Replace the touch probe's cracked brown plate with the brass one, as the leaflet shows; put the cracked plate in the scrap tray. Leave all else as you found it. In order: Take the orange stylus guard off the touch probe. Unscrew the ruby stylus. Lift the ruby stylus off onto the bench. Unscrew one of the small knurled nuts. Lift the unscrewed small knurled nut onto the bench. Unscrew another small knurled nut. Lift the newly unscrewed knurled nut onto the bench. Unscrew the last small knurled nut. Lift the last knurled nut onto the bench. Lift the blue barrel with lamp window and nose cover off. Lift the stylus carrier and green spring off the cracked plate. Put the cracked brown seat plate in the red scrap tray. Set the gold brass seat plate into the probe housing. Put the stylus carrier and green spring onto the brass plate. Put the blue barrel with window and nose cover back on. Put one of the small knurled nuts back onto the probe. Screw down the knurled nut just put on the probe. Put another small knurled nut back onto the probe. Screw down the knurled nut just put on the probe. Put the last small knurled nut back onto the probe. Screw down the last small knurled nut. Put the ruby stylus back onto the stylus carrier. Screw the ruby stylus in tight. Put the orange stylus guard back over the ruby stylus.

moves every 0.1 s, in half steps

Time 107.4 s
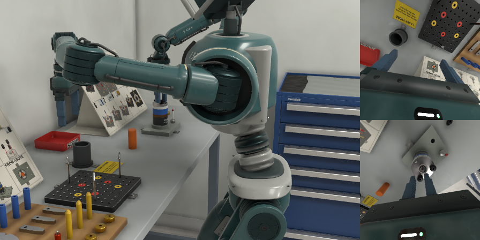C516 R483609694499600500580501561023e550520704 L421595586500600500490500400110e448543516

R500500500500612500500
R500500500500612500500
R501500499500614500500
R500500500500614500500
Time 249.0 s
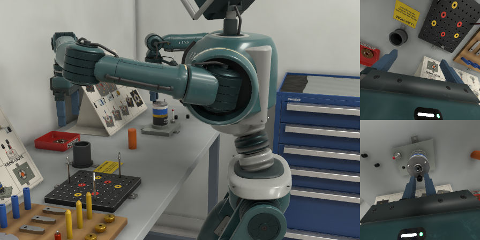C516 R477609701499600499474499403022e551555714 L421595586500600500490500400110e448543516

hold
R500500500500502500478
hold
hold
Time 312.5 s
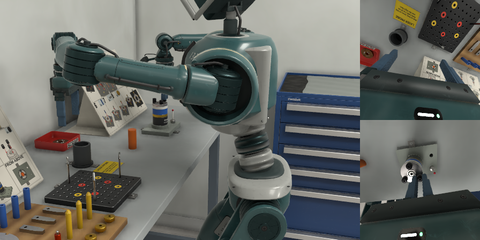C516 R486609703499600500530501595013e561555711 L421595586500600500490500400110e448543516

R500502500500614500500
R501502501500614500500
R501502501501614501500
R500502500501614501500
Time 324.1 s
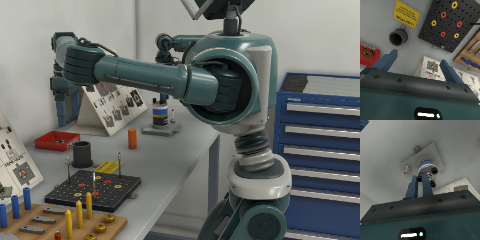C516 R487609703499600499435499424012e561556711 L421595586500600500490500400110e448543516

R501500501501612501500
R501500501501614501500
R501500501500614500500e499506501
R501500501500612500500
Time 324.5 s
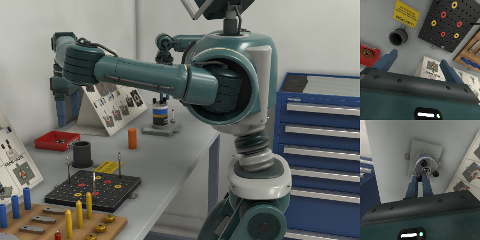C516 R486609703499600499400499497012e561556711 L421595586500600500490500400110e448543516

R501500501501614501500
R501500501501614501500
R501500501501614501500
R501500501501614501500e500502500
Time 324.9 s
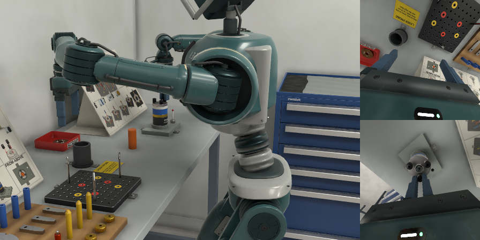C516 R486609703499600500430500572012e561555711 L421595586500600500490500400110e448543516

R501500501501614501500
R501500501501614501500
R501500501501614501500
R501500501501612501500e500502500
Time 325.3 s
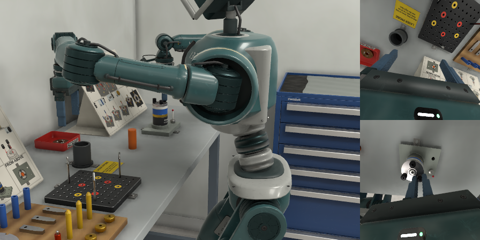C516 R486609703499600499506501600012e561555711 L421595586500600500490500400110e448543516

R501500501501612501500
R501500501500614500500
R501500501500614500500
R501500501501614501500e500504500
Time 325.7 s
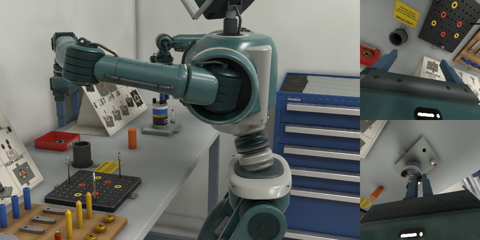C516 R486609704499600499577501563012e561555711 L421595586500600500490500400110e448543516

R501500501501614501500
R500498500500612500500
R500498500500614500500
R500498500500614500500
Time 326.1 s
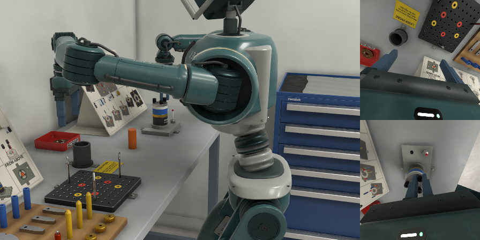C516 R486609704499600499599501485012e561555711 L421595586500600500490500400110e448543516

R500498500501612501500e500502500
R500498500501614501500
R500498500501606501510
R500498500500568500500
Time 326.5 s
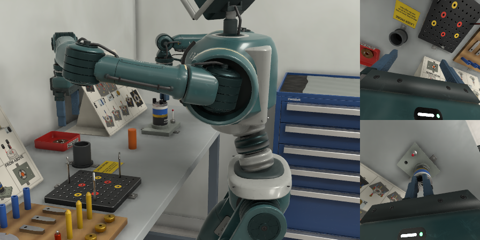C516 R486609704499600500561500421019e561554711 L421595586500600500490500400110e448543516

hold
R500502500500504500500
R500502500500492500500
R500500500500454500500e503504500
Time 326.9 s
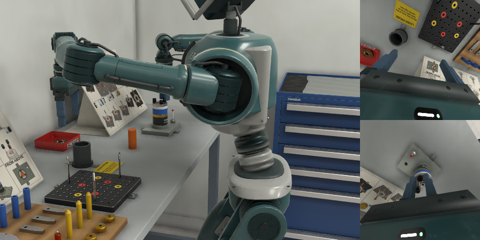C516 R486609704499600500562500421022e561554711 L421595586500600500490500400110e448543516

R500500500500412500500
R500500500500392500500
R500500500500388500500e500502500
R500500500500388500500
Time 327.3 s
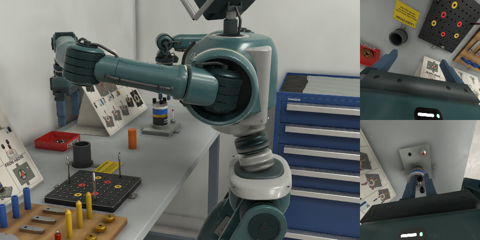C516 R486609704499600500599501487022e561555711 L421595586500600500490500400110e448543516

R500500500500388500500
R500500500500388497500e497506503
R500500500500388497500
R500500500500388500500
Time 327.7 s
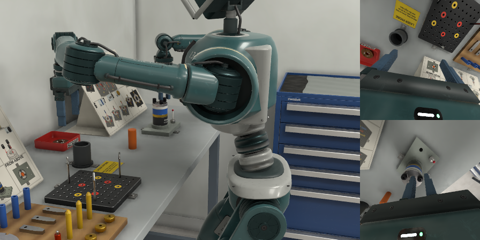C516 R486609704500600500577501564022e561555711 L421595586500600500490500400110e448543516

R501500499500388500500
R500498500500388500500
R500500500499388499500e499508501
R500502500499390499500
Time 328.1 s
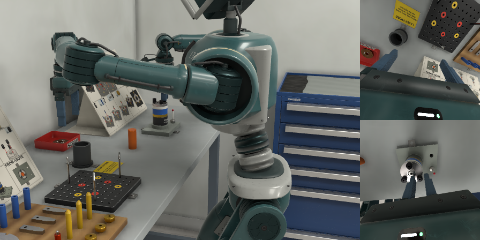C516 R487609703499600500507501600022e561555711 L421595586500600500490500400110e448543516

R500500500500388500500
R500500500500388500500
R500500500500388500500
R500500500499388499500e499506501
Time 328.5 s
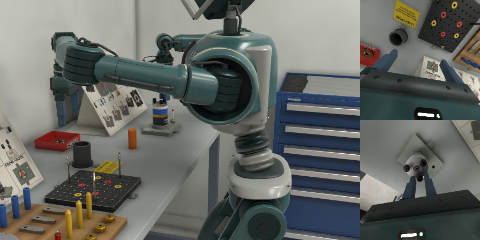C516 R487609704499600500432499573022e561555711 L421595586500600500490500400110e448543516

R500500500499388499500
R499500501500388500500
R500500500500388500500
R500500500500388500500
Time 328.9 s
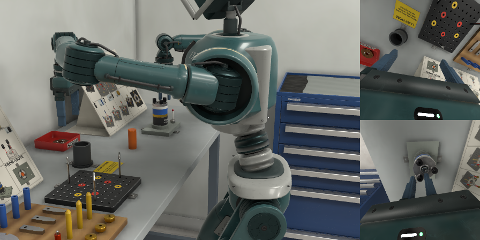C516 R487609704499600499400499499022e561555711 L421595586500600500490500400110e448543516

R500500500500388500500e500504500
R500500500501388499500
R500500500500388497500
R500500500500388497500
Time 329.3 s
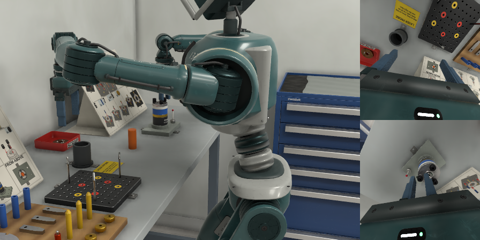C516 R486609704499600500432499427022e561555711 L421595586500600500490500400110e448543516

R500500500499396499500e501506501
R500500500500432500500
hold
R500500500500496500500
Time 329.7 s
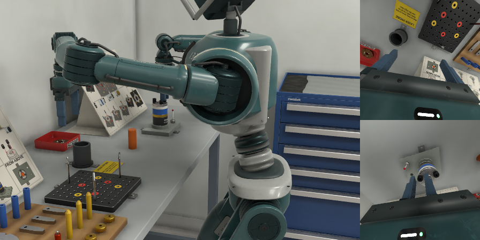C516 R486609704499600500466499406022e561556711 L421595586500600500490500400110e448543516

hold
hold
R500500500500500500478
hold
hold
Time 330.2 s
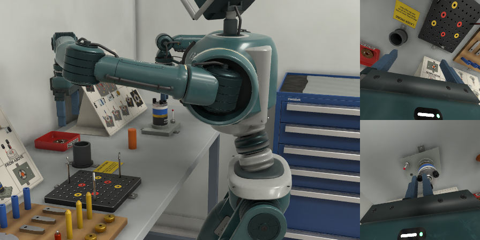C516 R486609704499600500466499406013e561556711 L421595586500600500490500400110e448543516

R501500501
R501500501500508500500
R501500501500546500500
R501500501500588500500
